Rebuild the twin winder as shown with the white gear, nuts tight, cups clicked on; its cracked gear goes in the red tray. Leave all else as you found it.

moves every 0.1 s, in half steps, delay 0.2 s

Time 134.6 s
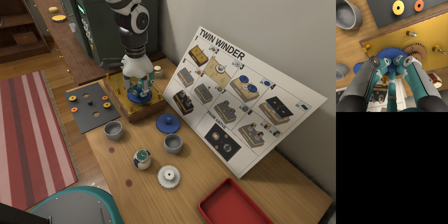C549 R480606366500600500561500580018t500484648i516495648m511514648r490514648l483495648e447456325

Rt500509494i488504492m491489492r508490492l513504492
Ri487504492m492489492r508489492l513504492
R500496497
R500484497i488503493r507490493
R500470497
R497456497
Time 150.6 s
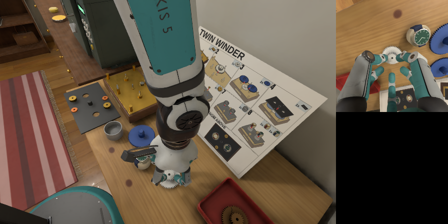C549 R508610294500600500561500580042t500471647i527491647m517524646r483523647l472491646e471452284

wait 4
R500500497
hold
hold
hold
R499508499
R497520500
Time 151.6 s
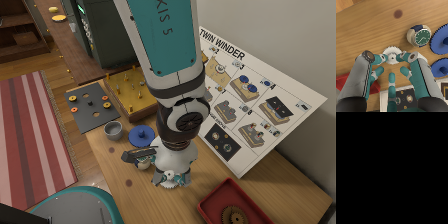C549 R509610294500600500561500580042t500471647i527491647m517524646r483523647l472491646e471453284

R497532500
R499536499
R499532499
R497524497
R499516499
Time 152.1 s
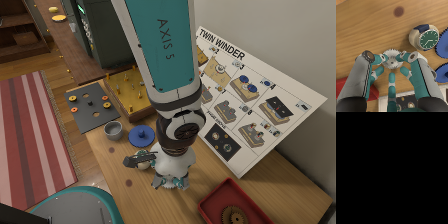C549 R508618294500600500561500580042t500471647i527491647m517524646r483523647l472491646e475459285

R499512499
hold
hold
R499500499t500502500i498501500r501498500l501500500
Rt500505500i495502500m498497501r503496500l504501500
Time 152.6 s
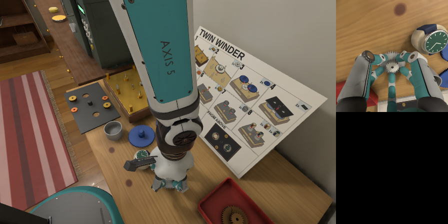C549 R508621294500600500561500580042t500471647i527491647m517524646r483523647l472491646e476462285

R499500499i495502500r503496500
Rt500505500i495502500m497496500r504496500l504501500
Rt500505500i494502500m497495500r504495500l505502500
Rt500505500i494502500m497495500r503495500
Rt500505500i494502500m497496500r503495500l505502500
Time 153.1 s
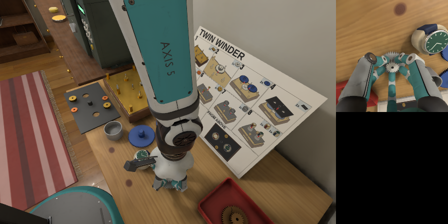C549 R508621294500600500561500580028t500479647i520493647m514519647r487518647l478493647e476462285

Rt500503500i499500499m496495499r501499499l505501500
Rt500500499m499499499l505501500
R499500499t500502499i496501498m498497499r503497498l501500499
Rt500506498i491503497m496494497r505493497l505502497
Rt500509496i487505494m493490494r508489494l509504494
Rt500511495i485505493m491488493r509487493l512504494
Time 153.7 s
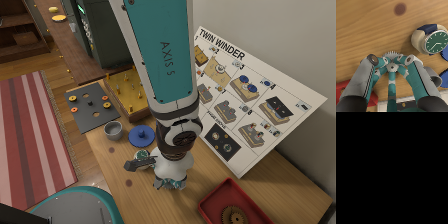C549 R508621294500600500561500580024t500481647i518494647m512517647r488516647l482494647e476462285

Rm492488493l512504494
Rl511504494
hold
Rl511505494
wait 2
R499482499
R497462503
R490438519
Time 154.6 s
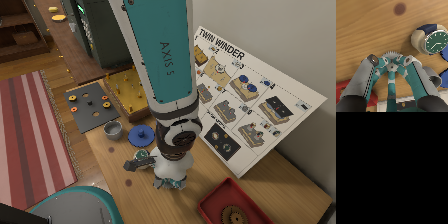C549 R508620294500600500561500580023t500481647i518494647m511517647r489515647l482494646e476461285

R482424537m494487493
R474422558
R467428572
R463440581
R459452587
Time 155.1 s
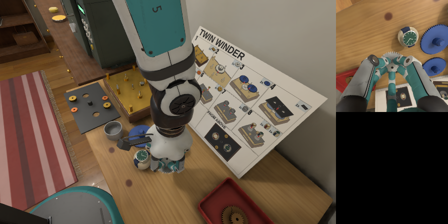C549 R504604304501600500561500579023t500481647i518494648m512516647r489515647l483494646e464446291

R458466594
R458476597
R456486598
R456492598
R456496598
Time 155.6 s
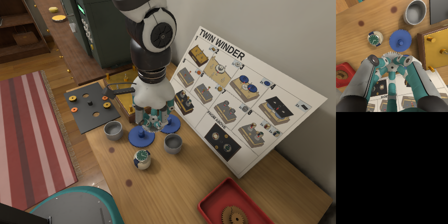C549 R493594329501600499561500579023t500481647i518494648m512516647r489515647l483494646e452441303

R456496598
R453496598
R453494598
R456498598
R458502594
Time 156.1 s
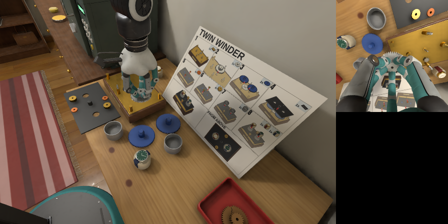C549 R481593356501600499561500579023t500481647i518494648m512516647r489515647l483494646e444444317

R464516580
R471530561
R485540532
R495540507i485505492r508488493l510506494
R500526497
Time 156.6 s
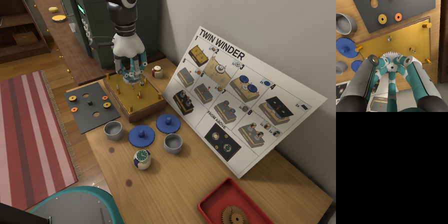C549 R471598378500600499561500579023t500481647i518494648m512516647r489515647l483494646e439453328

hold
hold
hold
R497498497
hold
hold
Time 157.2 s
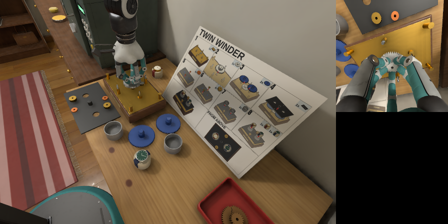C549 R471603378500600500561500580023t500481647i518494647m512516647r489516647l482494646e440455329

hold
R500498497
R500500497
R500504497
R499506496
R499508496
R500508497
R500510497
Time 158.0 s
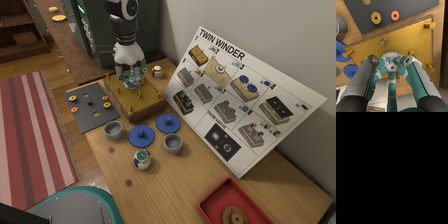C549 R471604378500600500561500580023t500481647i518494647m512516647r489516647l482494646e441456330

R499510499
R499510499
R499508499
R500508497
R500506497t500506497i492503496m496493496r504493496l506503497
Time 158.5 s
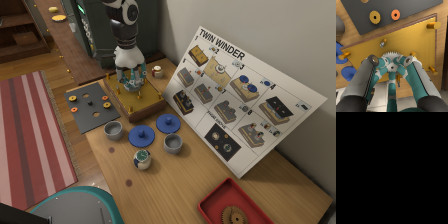C549 R471607378500600500561500580023t500481647i518494647m512516647r489516647l482495646e441459331

Rt500501500i499500500m500499500r500499500l501500500
Rt500499500i501500500m500501500r500501500l499500500
hold
Rt500499499i500500499m500500499r500501499l499500499
Ri501500499m501500499r499501499
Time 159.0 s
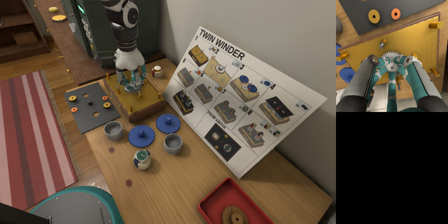C549 R471609378500600500561500580027t500479647i520493648m513518647r488517648l481494647e442460331

Rt500496500i504499500m503503500r497503500l496499500
Rt500493500i509497499m505506500r495506500l492498500
Rt500493500
Ri505498499m502503499
Rm500501500
hold
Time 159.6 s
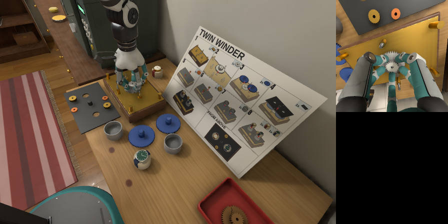C549 R471609378500600500561500580041t500471647i528491646m517523647r483523647l473492646e442460331

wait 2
R499488499
R497474497
R497456497
R502444493t500503500i499501501m499498500r502498500l501500501
R507442469t500505500i496502501m497496500r503496500l504501501
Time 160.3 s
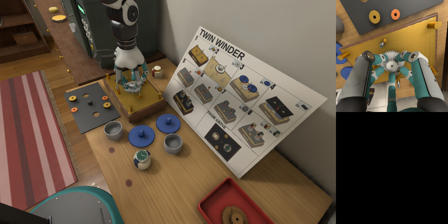C549 R471605378500600500561500580042t500471647i528491646m517523647r483523647l473492646e440456330

R513450443i495502500
R522462413t500503499i496501498m498497498r503496498l504501498
R528476393i497501499m499499499r501499499l502500499
R530488383i499500500l501500500
R529498383m500500501
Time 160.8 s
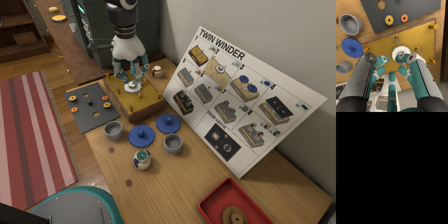C549 R475593364500600500561500580031t500476646i523492646m514519646r486519646l477493646e442443318

R528520387t500499501
R526544397
R520564418
R513574440
R506562465
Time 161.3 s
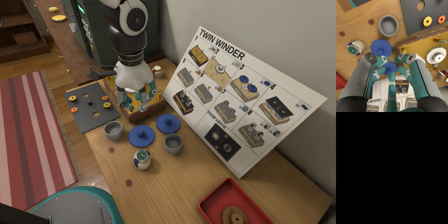C549 R483601333500600500561500579032t500476647i523492646m514519647r486519646l477492647e453444308

R501542483
R499520493
R500506497
hold
hold
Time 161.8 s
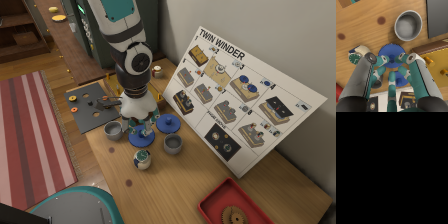C549 R484611329500600500561500580032t500476647i523492646m514519647r486519646l477493647e459452309

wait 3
R499508499
R499520499
R500532497
R500538497
R499532496
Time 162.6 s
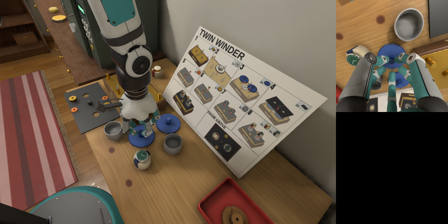C549 R484614329500600500561500580032t500476647i523492646m514519647r486519646l477493647e460455311

R497522497
R499510499
R499502499
hold
Rt500503500i499501500m499498500r500499501l502501500
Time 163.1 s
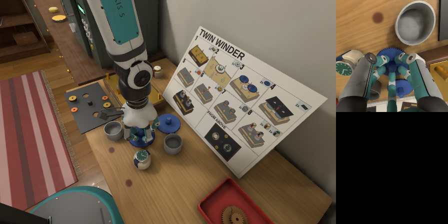C549 R484621329500600500561500580032t500476647i523492646m514519647r486519646l477493647e462460312

Rt500506500i496502500m497496500r502497501l505502500
R500500497t500506500i495501500m497496500r503496500l505502500
Rt500506500i495501500m497495500r504495500l505502500
Rt500506500i495501500m497495500r504495500l506502500
Rt500506500i495502500m497495500r503495500l506502500
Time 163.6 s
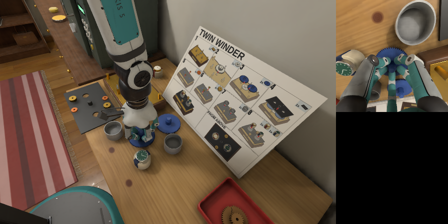C549 R484621329500600500561500580021t500482647i519494647m511515647r489516647l482494647e462460312

Rt500501499i495502500m499499499r504495499l501500499
Rt500504497i497501498m497496497r503496497l505501497
Rt500508496i493502496m494492495r505493495l509503495
Rt500511495i489503493m491489493r508489493l514505493
Rt500511494i488504492m491488492r508488492l514505492
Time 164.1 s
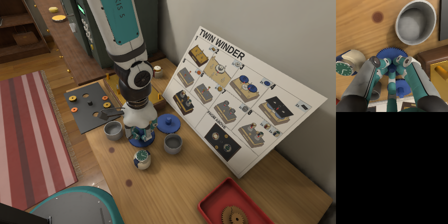C549 R485621329500600500561500580016t500485647i516495647m510513647r491513647l484495647e462460312

Ri488503493
hold
Rt500510495l513504493
hold
hold
R499480499
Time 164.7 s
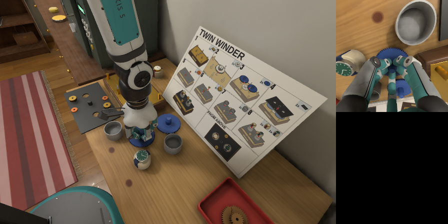C549 R485621329500600500561500580016t500485647i516495646m510513647r491513647l485495647e462460312

R500456500
R508428506
R518410514
R531404532
R537410550
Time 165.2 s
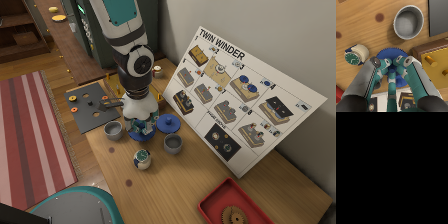C549 R487607331501600500561500580016t500485647i516495646m510513647r491513647l485495647e457449309

R521430575
R495454593
R466480600i488502494m490489493l513505493
R449500596
R450522579501500501500
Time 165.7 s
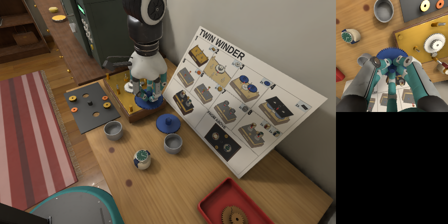C549 R487592354500600499561500579016t500485647i516495646m510513647r491513647l485495647e448444313

R461534561
R480534531
R492526509
R499514496
hold
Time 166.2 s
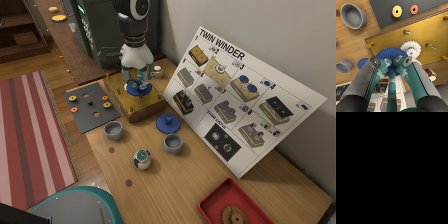C549 R480600366500600500561501579016t500485647i516495646m510513647r491513647l485495647e445451322

hold
hold
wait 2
R500500497
R500504497
R499506499
